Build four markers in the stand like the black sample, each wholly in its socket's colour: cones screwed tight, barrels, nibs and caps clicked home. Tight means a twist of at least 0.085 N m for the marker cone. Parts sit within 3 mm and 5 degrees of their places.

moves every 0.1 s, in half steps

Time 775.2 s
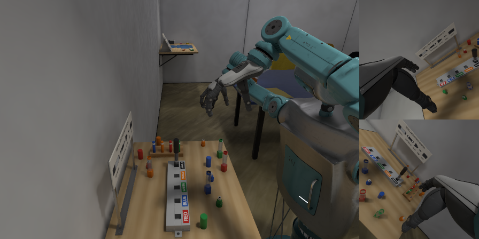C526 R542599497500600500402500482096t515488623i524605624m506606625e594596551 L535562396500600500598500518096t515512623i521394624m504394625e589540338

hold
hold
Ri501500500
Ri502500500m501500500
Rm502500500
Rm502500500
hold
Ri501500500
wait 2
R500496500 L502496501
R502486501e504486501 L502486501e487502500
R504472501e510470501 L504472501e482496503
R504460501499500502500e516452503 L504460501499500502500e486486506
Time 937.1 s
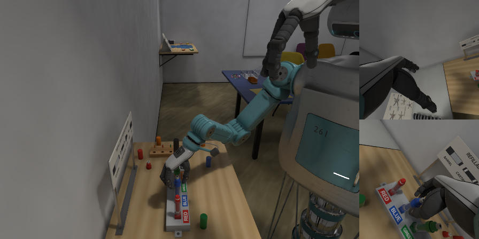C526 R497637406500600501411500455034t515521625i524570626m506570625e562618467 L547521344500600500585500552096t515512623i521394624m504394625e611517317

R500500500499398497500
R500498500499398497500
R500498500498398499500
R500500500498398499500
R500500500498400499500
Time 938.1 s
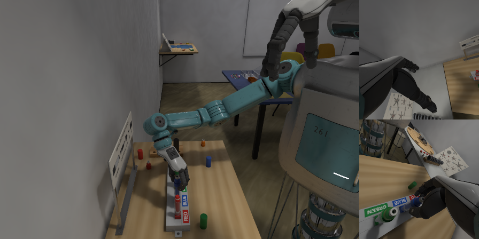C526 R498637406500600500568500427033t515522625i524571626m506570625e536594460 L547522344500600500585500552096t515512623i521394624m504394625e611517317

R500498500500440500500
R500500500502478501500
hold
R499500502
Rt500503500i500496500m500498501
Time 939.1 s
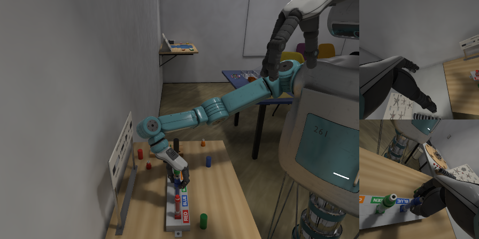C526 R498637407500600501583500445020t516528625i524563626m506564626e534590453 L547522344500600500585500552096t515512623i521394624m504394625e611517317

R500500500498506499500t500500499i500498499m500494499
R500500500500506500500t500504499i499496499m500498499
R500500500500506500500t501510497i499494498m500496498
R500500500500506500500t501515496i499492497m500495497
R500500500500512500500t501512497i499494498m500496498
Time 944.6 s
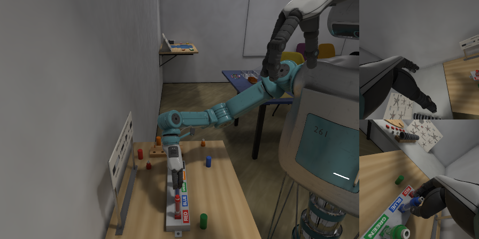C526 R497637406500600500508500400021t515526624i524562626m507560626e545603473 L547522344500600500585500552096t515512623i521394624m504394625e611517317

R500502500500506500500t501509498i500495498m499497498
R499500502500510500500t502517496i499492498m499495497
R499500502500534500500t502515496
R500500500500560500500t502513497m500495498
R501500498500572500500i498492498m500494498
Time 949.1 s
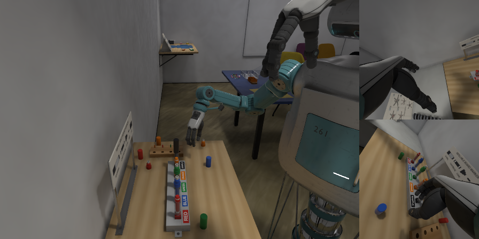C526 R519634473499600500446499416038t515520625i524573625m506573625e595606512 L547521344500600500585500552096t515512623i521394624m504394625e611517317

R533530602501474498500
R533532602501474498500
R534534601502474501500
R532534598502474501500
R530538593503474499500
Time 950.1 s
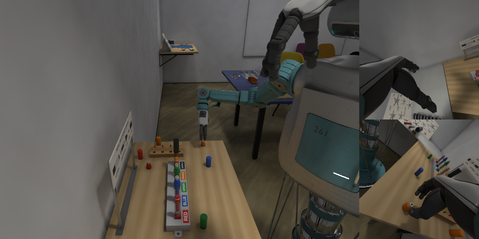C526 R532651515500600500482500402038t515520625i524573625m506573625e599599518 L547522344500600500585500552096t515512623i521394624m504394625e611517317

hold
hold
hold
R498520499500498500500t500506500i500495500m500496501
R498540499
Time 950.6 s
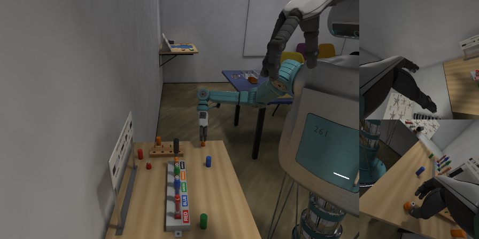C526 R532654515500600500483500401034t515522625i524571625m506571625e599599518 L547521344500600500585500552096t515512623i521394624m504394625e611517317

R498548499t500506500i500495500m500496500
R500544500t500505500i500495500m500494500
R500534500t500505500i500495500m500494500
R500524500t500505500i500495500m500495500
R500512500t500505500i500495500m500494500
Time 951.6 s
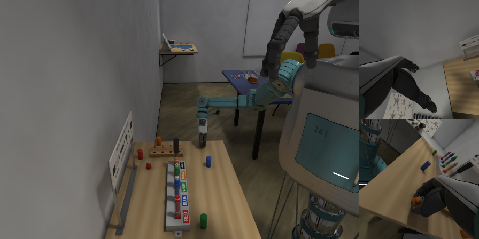C526 R532663515500600500483500401018t515530624i524564625m506563625e597602515 L547522344500600500585500552096t515512623i521394624m504394625e611517317

R506488494500502500500t501509498i500496499
R514474483500504500500t501510498m500496499
R514458462500506500500i499495498m500495498
R506448439500508500500
R493444422498510499500
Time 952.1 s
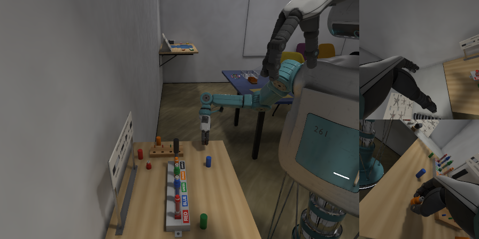C526 R534654505500600501478501402018t515531624i524563625m506563625e604602515 L548521344500600500585500552096t515512623i521394624m504394625e611517317

R476444415498512499500
R465446412498512499500
R456450411498512499500
R451454414500512500500
R449456415500512500500
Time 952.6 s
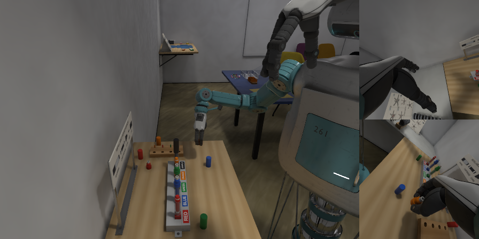C526 R524640482500600501467501405018t515531624i524563625m506563625e598604514 L547521344500600500585500552096t515512623i521394624m504394625e611517317

R447458414498510499500
R445460414497510501500
R443462415497512501500
R441466415498512499500
R441470415500512500500
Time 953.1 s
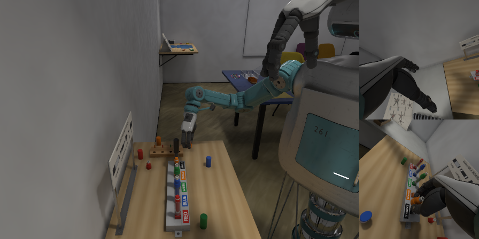C526 R509630459501600500458501409018t515531624i524563625m506563625e579602511 L547521344500600500585500552096t515512623i521394624m504394625e611517317

R438474416499512502500e422492469
R442484423497510501500e430496462
R449496436497508501500
R467510458500506500500
R484520478500504500500
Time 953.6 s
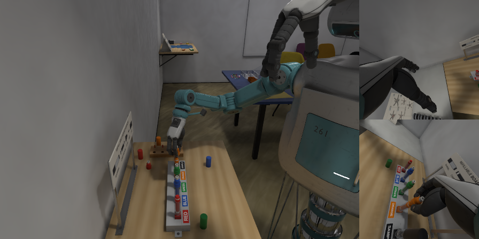C526 R496629443501600501451501413018t515531624i524563625m506563625e563600503 L547522344500600500585500552096t515512623i521394624m504394625e611517317

R494516492
R500508500
hold
hold
hold
R502504501501500503500
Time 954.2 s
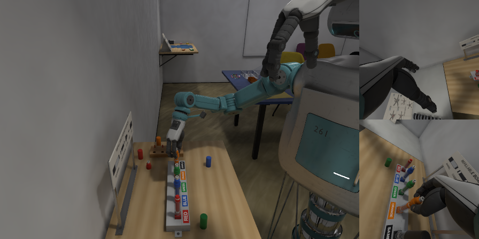C526 R496631442500600500451501413018t515531624i524563625m506563625e563601502 L547522344500600500585500552096t515512623i521394624m504394625e611517317

R504508501503500503500
R504514501
R502518501
R500520500
R499518502
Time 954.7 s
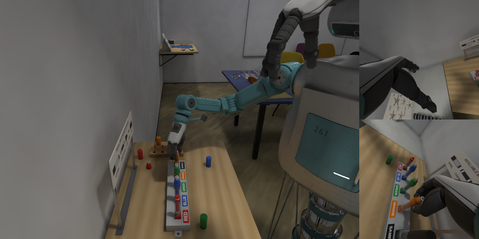C526 R497634443499600502451501413018t515531624i524563625m506563625e564603502 L547522344500600500585500552096t515512623i521394624m504394625e611517317

R499514502
R500508500
R500504500
hold
hold
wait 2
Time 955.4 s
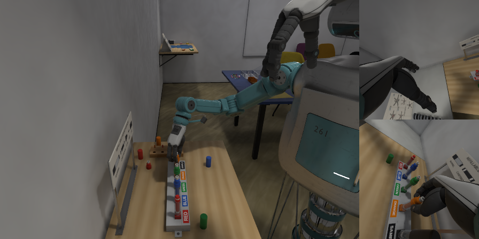C526 R497636443499600502451501413018t515531624i524563625m506563625e565603502 L547521344500600500585500552096t515512623i521394624m504394625e611517317

R500502500501540498500t501513496i499495499m499494498
R501504498501578498500t501514496i499494499e532536485
R501502498500594500500
R501502498499596502500
R501502498499598502500
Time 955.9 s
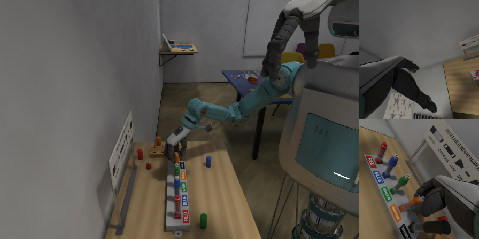C526 R497636443501600502406501465017t515531624i524563625m506563625e570611496 L548521344500600500585500552096t515512623i521394624m504394625e611517317

R501502498500598500500
R499502497500598500500
R499502497500598500500
R501502498500598500500
R501502498500594500500
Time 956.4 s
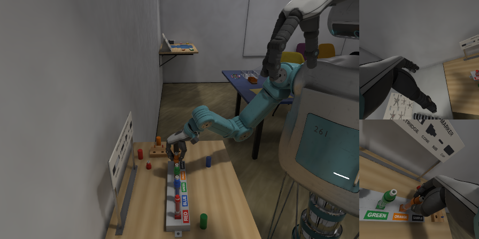C526 R497636442502600500413501550017t515531624i524563625m506563625e568620475 L547521344500600500585500552096t515512623i521394624m504394625e611517317

R498502499502584501500e486514389
R498502499502572501500e507516362
R501502498501562498500e514506362
R503502497501540498500
hold
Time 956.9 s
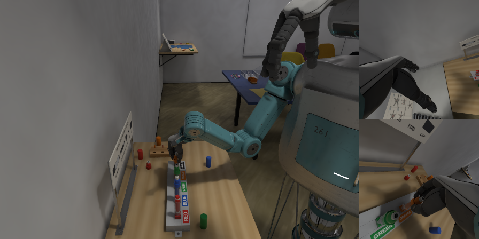C526 R497636442502600499448502586017t515531624i524563625m506563625e568622447 L547521344500600500585500552096t515512623i521394624m504394625e611517317

hold
hold
R500502500500498500500t502510497i499495498m500495498
R499502502500494500500t501503499i500498499m500498499
R499502504501486503500t500499500i500501500m500501500
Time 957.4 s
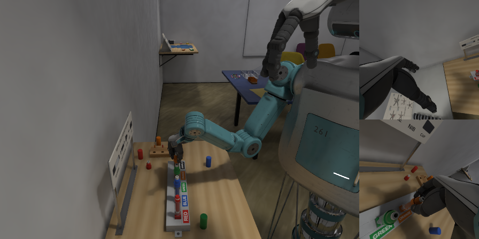C526 R497636442501600500447501585018t515530624i524563625m506563625e568622447 L547521344500600500585500552096t515512623i521394624m504394625e611517317

R496500505501472504500t500499500i500502500m500502500
R496500505499444502500t499499500i500503500m500503500
R497500503500418500500t499498500i500503500m500503500
R499500502500404500500t499495500i500506500m500506500
R500500500500400500500t500494499
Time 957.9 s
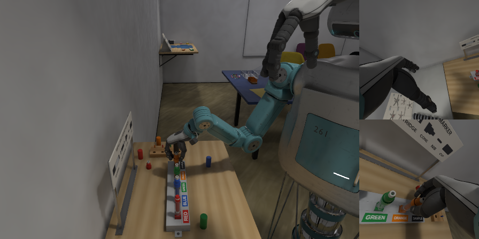C526 R496636443500600501407500536028t515526624i524569625m506568625e574625460 L547521344500600500585500552096t515512623i521394624m504394625e611517317

R498498499499400502500t500495500m501504500
R499498497497400501500t500498500
R501500498498400499500
R500500500498400499500
R500498500498400499500
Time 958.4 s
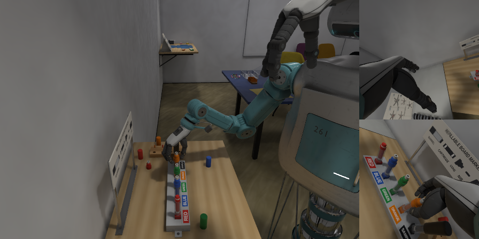C526 R496636442500600501414500449034t515522624i524571625m507571625e574621482 L547521344500600500585500552096t515512623i521394624m504394625e611517317

R500498500498400499500
R500498500498400499500e451456535
R500500500498400499500
R500498500498400499500
R500498500500400500500e430454489
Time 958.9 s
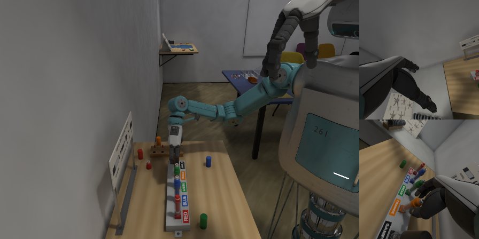C526 R497636442500600500488500401034t515523624i524571625m507571625e561609491 L547521344500600500585500552096t515512623i521394624m504394625e611517317

R500498500500400500500
R501500498500400500500e426444475
R500500500499400502500e427428479
R499500502500402500500e431422474
R501500503500402500500e437426461
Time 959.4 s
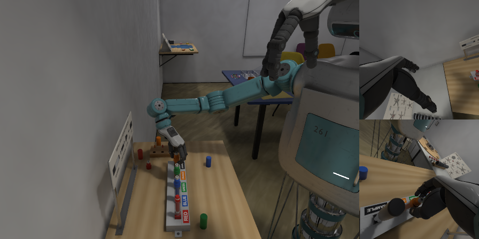C526 R497636442500600500571500430034t515522624i524571625m507571625e542592485 L547521344500600500585500552096t515512623i521394624m504394625e611517317

R501500503500400500500e446436452
R499500502500400500500e455442448
R500500500500400500500e464448449
R500500500500400500500e473448458
R500500500500408500500e478454468
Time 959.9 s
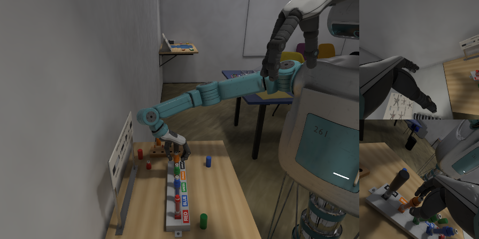C526 R497636442500600499599500513034t515522624i524571625m507571625e531577472 L547521344500600500585500552096t515512623i521394624m504394625e611517317

R501502503502442501500
hold
R501502503500496500500
hold
hold
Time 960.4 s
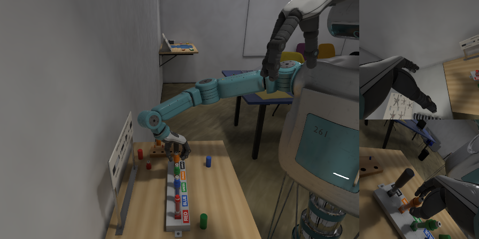C526 R497636443500600500595500530034t515522624i524571625m507571625e529574471 L547521344500600500585500552096t515512623i521394624m504394625e611517317

R500502500500504500500t500503500i500498500m500498500
R499502502500506500500t500505500i500496500m500495500e498492499
R499500502500506500500t500505500e497488501
R500498500500506500500t500505500i500496500m500495500e497490501
R500500500500506500500t500504500i500496500m500495500
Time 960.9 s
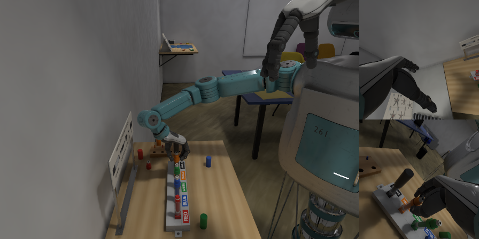C526 R497636443500600500597500526024t515527624i524566625m506565625e529572471 L547522344500600500585500552096t515512623i521394624m504394625e611517317

R500500500500506500500t500499500i500496500m500495500
R500500500500506500500i500496500m500495500
R500500500500506500500i500496500m500501500
Ri500496500
R500502500500512500500i500495500
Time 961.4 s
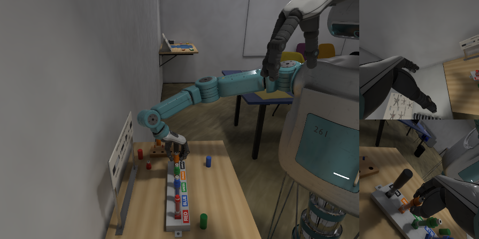C526 R497636443500600500598500521022t515526624i524562626m507564625e529572471 L547521344500600500585500552096t515512623i521394624m504394625e611517317

R500502500500544500500t501506499i499499499m500496499
R500502500500578500500t501510498i499498499m500493498
R498502499500596500500t501508499m500495499
R501500498500600500500i500497499m500496499e522498570
R501500498500600500500t501508498i499496499m499495499
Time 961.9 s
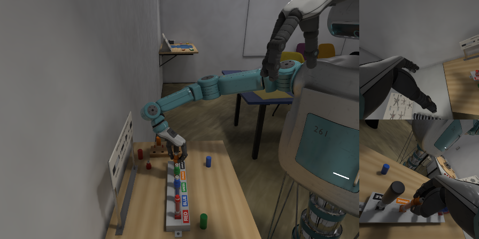C526 R497636443500600501586500449018t515528624i524561625m507562625e532573482 L547521344500600500585500552096t515512623i521394624m504394625e611517317

R501500498498600499500t501509498m499494498
R498500499498600499500t501511497i499495499
R498500499500600500500t501512496i499495498m500494497
R498500499499600502500t501514496i499494498m500493497
R501500498499598502500t501513496
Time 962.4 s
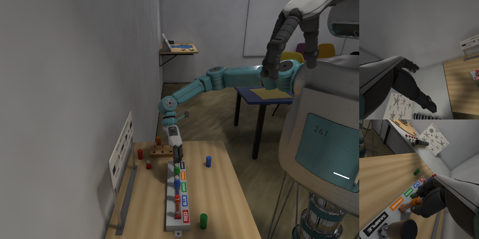C526 R496637442500600501521501402017t515529624i524561625m506561625e544569503 L547522344500600500585500552096t515512623i521394624m504394625e611517317

R500500500497590501500
R500500500497582501500
R500500500500574500500
R501500498500568500500
R501500498498564499500
